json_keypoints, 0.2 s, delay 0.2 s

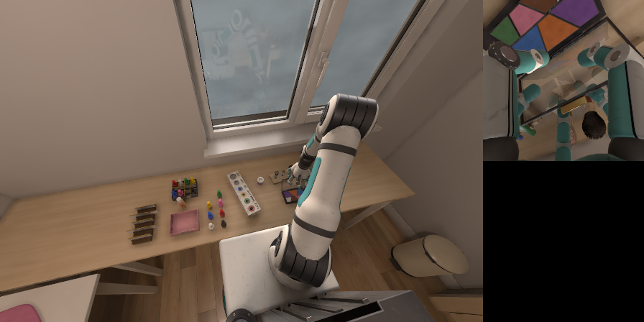R 459 -266 77, 0 0 -100, 100 -2 0, 64, tips 0 -40 147, 38 -12 146, 24 32 147, -24 32 147, -38 -12 147. Base. Camera 18 168 908, 62 -14 -77, -21 -98 0
{"arm": {"points": [459.1, -266.7, 196.7, 417.3, -265.4, 76.6, 501.4, -267.2, 76.8], "thumb": [0.0, -40.2, 146.7], "index": [37.8, -12.1, 146.5], "middle": [23.6, 32.1, 146.5], "ring": [-23.6, 32.4, 146.7], "little": [-37.9, -12.2, 146.5]}, "base": [0.0, 0.0, 0.000]}

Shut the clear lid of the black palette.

{"arm": {"points": [432.4, -265.5, 202.8, 392.0, -264.4, 82.7, 473.8, -266.2, 83.0], "thumb": [0.0, -39.1, 146.7], "index": [36.8, -12.1, 146.5], "middle": [22.7, 31.4, 146.5], "ring": [-23.5, 32.1, 146.6], "little": [-36.9, -12.2, 146.5]}}
